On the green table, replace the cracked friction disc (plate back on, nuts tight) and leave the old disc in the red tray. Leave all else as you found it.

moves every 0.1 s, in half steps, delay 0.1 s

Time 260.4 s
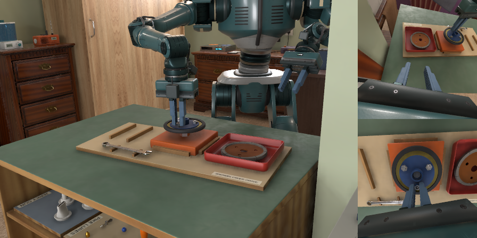C517 R496578496500600501595500468012e466516565 L577560515450571450430500571036e676537560

hold
hold
R497508499500542500500
R498508501500586500500
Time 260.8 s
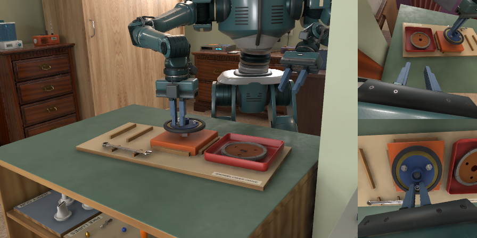C517 R496578496500600500595500468012e466516565 L577560515450570450430500571036e676537560

R498508501500602500500
R498508501502604499500
R498508501502604499500
R498508501502604499500
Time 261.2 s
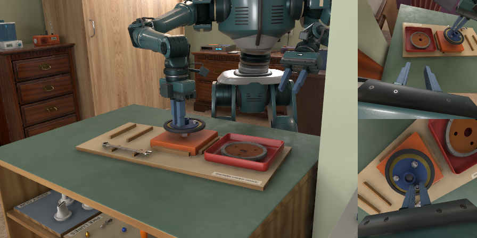C517 R496578496500600500553500415012e466517566 L577560515450571450430500571036e676537560

R498506501503606501500
R498506501503606501500
R498506501501606502500
R498506501500606500500
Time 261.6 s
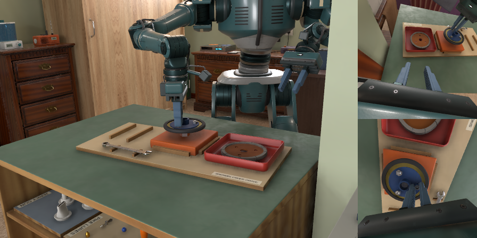C517 R496578496500600500479500402012e467518566 L577560515450571450430500571036e676537560

R498506501500604500500
R498506501503604501500
R498506501503606501500
R498506501500606500500
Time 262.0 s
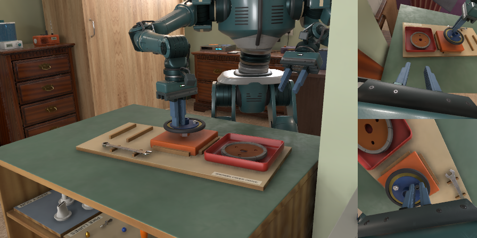C517 R496578496500600500417500444012e467520566 L577560515450571450430500571036e676537560

R498506501500606500500
R498506501503606501500
R498506501503604501500
R498506501502604499500
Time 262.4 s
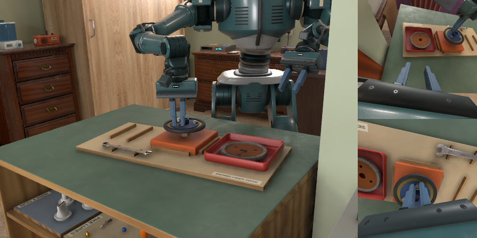C517 R496578496500600500402500520012e468522566 L577560515450571450430500571036e676537560

R498506501502606499500
R498506501503598501500
R498506501501562502500
hold
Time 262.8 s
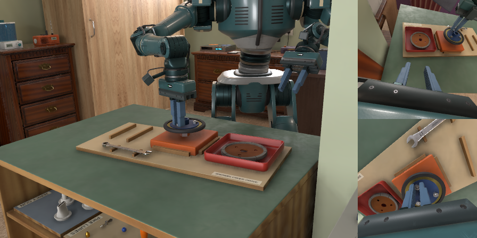C517 R496578496500600500441500581012e468524566 L577560515450571450430500571036e676537560

hold
hold
R498506501502502499510
R498506501502502499506
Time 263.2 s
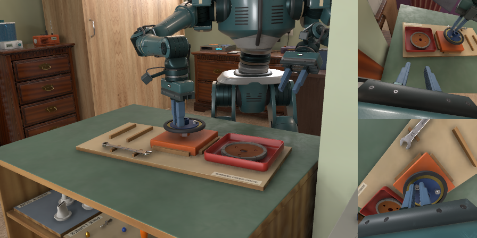C517 R496578496500600500450500587012e468524567 L577560515450571450430500571036e676537560

hold
hold
R502490499498496501500
R500478500498488501500
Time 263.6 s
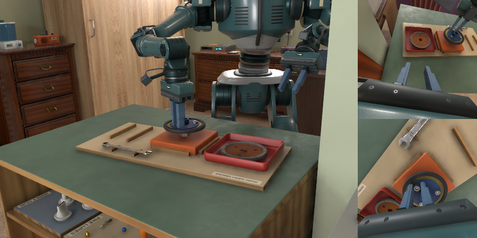C517 R496578496500600500450500587018e468524567 L577560515450571450430500571036e676537560

R500476500500462500500
R500488500500426500500
R500496500500400500500
R500500500500392500500
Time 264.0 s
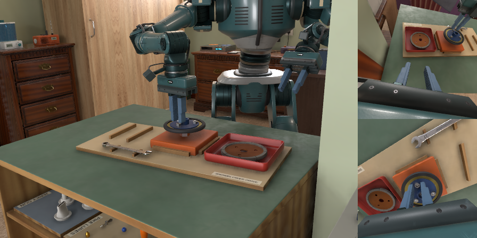C517 R495575496500600500421500561018e468522566 L577560515450571450430500571036e676537560

R500500500500392500500
R500500500498392501500
R502500499499392498500
R500500500499392498500
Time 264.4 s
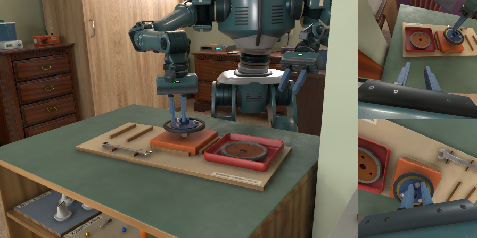C517 R496575496499600500401499485018e467520566 L577560515450571450430500571036e676537560

R500500500500392500500
R500500500498392501500
R502500499499392498500
R500500500500392500500
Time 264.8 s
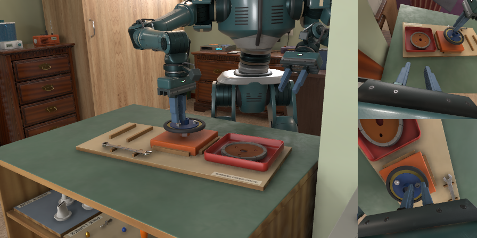C517 R496575496500600500443500418018e467518566 L577560515450571450430500571036e676537560

R500500500498392501500
R500500500500392500500
R500500500500392500500
R500500500500392500500
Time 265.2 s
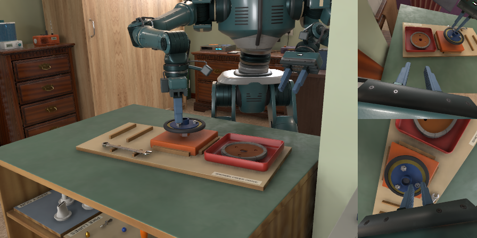C517 R496575496500600500520500402018e466516565 L577560515450571450430500571036e676537560

R500500500500392500500
R499498498499392498500
R500500500499390498500
R500500500498390501500
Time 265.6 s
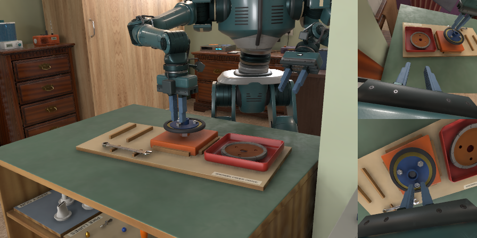C517 R496575496500600500585500447018e466515565 L577560515450571450430500571036e676537560

R500506500498412501500
R500518500500448500500
R500522500500476500500
R500512500500492500500
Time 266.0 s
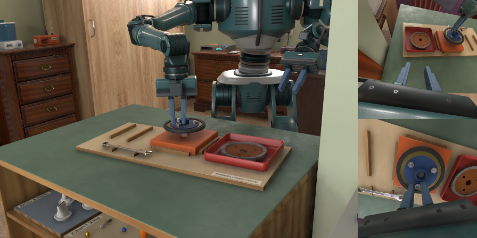C517 R496577496500600500600500498018e466515565 L577560515450571450430500571036e676537560

R500502500
hold
R500500500500500500489
hold
hold
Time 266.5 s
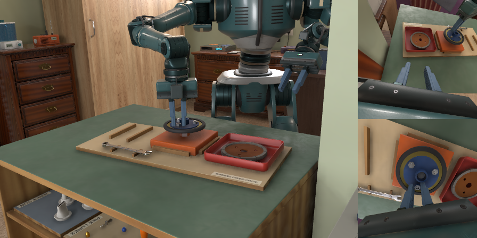C517 R496578496500600500600500500014e466515565 L577560515450571450430500571036e676537560

hold
R500500500500526500500
R500500500500570500500
R500500500500600500500
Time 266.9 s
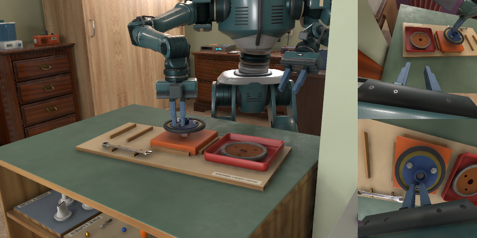C517 R496578496500600500599500486012e466515565 L577560515450571450430500571036e676537560

R500500500502610499500
R500500500502612499500
R500500500502612499500
R500500500500612500500
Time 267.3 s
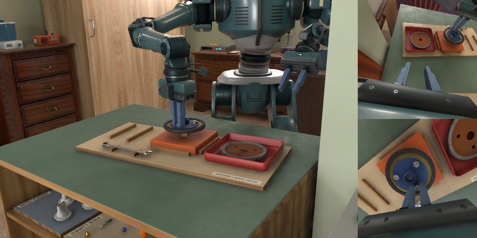C517 R496578496500600500557500418012e466517565 L577560515450571450430500571036e676537560

R500500500501612502500
R500500500502612499500
R500500500500614500500
R500500500500614500500
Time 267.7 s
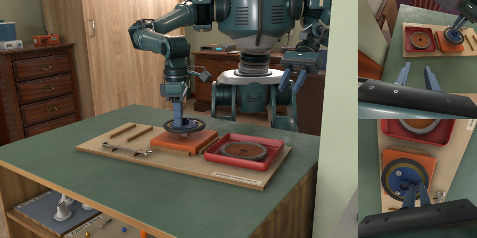C517 R496578496500600500477500403012e467518566 L577560515450571450430500571036e676537560

R500500500500612500500
R500500500502612499500
R500500500502612499500
R500500500501614502500
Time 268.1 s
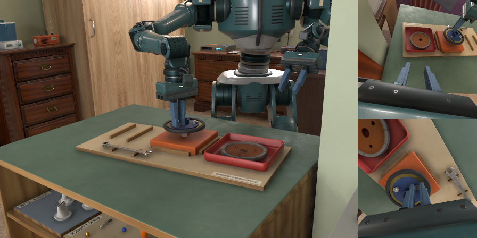C517 R496578496500600500413500451012e467520566 L577560515450571450430500571036e676537560

R500500500501614502500
R500500500500612500500
R498500501500612500500
R498500501502612499500
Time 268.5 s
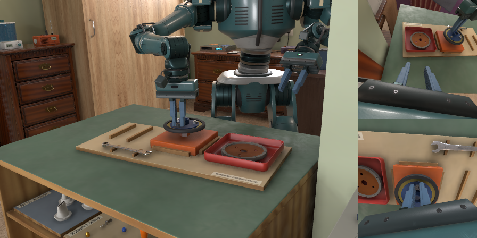C517 R496578496500600500406500533012e468522566 L577560515450571450430500571036e676537560

R498500501502612499500
R498500501503586501500
R498500501501542502500
R498500501500512500500
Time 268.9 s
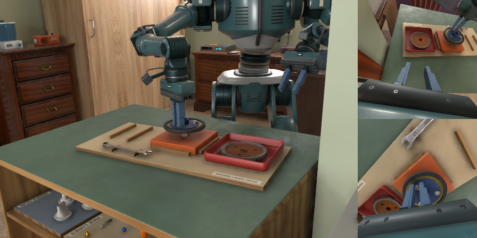C517 R496578496500600500449500586012e468523566 L577560515450571450430500571036e676537560

hold
hold
R498500501500500500510
R498500501500500500506
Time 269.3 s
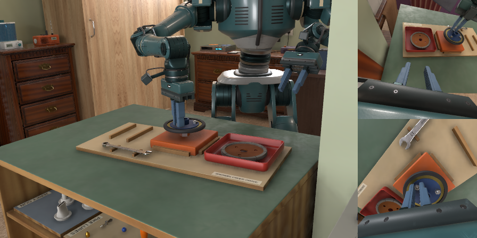C517 R496578496500600500451500587014e468524567 L577560515450571450430500571036e676537560

hold
hold
R502494499500494500500
R502482499500488500500
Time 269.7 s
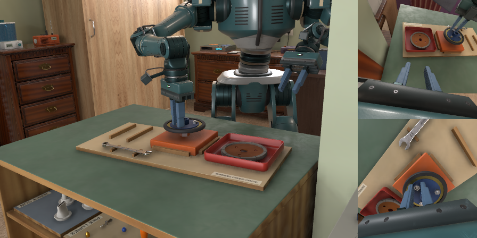C517 R495578496500600500450500587018e468524567 L577560515450571450430500571036e676537560

R502478499500462500500
R500488500500426500500
R500496500500402500500
R500500500500392500500
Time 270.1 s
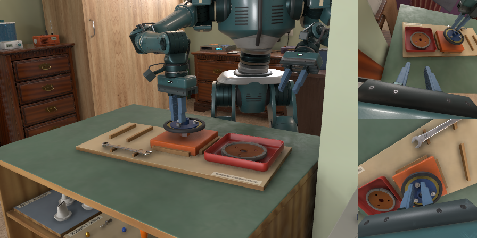C517 R496575496500600500421500561018e468521566 L577560515450571450430500571036e676537560

R500500500498390501500
R500500500497392499500
R500500500499392498500
R500500500500392500500
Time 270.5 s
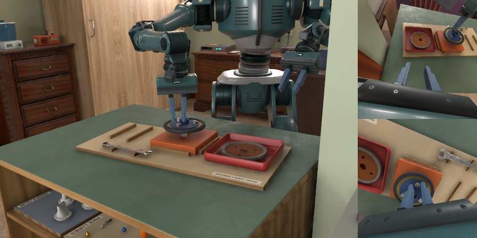C517 R496575496500600500401500485018e467519566 L577560515450571450430500571036e676537560

R500500500500392500500
R500498500500392500500
R500500500500392500500
R500500500499392498500
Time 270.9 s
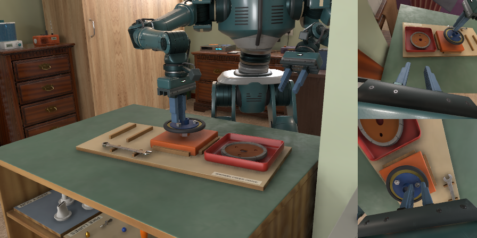C517 R496575496500600500443500418018e467518566 L577560515450571450430500571036e676537560

R500500500499392498500
R500500500498392501500
R502500499498392501500
R500500500500392500500
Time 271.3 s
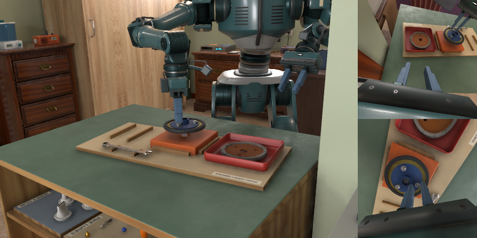C517 R496575496500600500520500402018e466516566 L577560515450571450430500571036e676537560

R500500500500392500500
R500498500500392500500
R500500500500390500500
R500500500500392500500
